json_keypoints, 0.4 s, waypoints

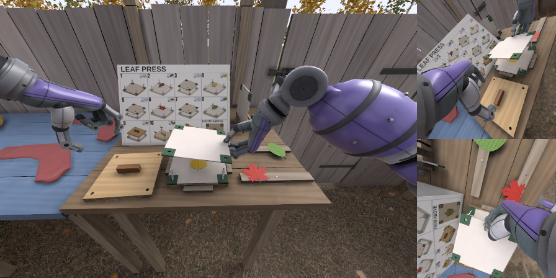R 548 -43 103, 31 89 -34, -11 -32 -94, 0, tips 21 60 113, 22 69 126, 4 67 127, -13 67 121. L 472 247 152, 0 0 -100, -83 56 0, 42, tips 15 -8 117, 15 -86 119, 6 -44 74, -10 -40 66. Base. Head 0 35. Camera 213 0 336, 82 0 -57, 0 -100 0
{"right": {"points": [511.0, -149.5, 143.9, 549.2, -39.7, 112.5, 547.1, -46.2, 93.7], "thumb": [21.0, 60.4, 113.0], "index": [22.0, 68.8, 125.6], "middle": [4.0, 67.1, 126.6], "ring": [-13.0, 66.6, 121.3]}, "left": {"points": [472.4, 247.2, 272.2, 446.8, 264.7, 152.2, 498.2, 229.9, 152.2], "thumb": [14.7, -7.9, 116.9], "index": [15.2, -86.1, 118.7], "middle": [6.1, -43.7, 74.1], "ring": [-9.8, -40.2, 66.0]}, "base": [0.0, 0.0, 0.000], "head": [-0.001, 0.611]}

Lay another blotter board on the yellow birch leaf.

{"right": {"points": [509.6, -139.1, 135.1, 548.9, -33.3, 93.1, 548.3, -42.1, 75.2], "thumb": [24.2, 79.3, 97.4], "index": [21.0, 49.4, 119.9], "middle": [4.1, 64.3, 125.4], "ring": [-13.0, 63.4, 120.5]}, "left": {"points": [471.6, 247.3, 271.9, 445.9, 264.8, 151.8, 497.2, 229.5, 151.9], "thumb": [14.4, -8.8, 116.1], "index": [15.1, -85.9, 118.6], "middle": [6.2, -43.8, 73.7], "ring": [-9.8, -40.2, 66.1]}, "base": [0.1, 0.0, 0.000], "head": [0.000, 0.611]}
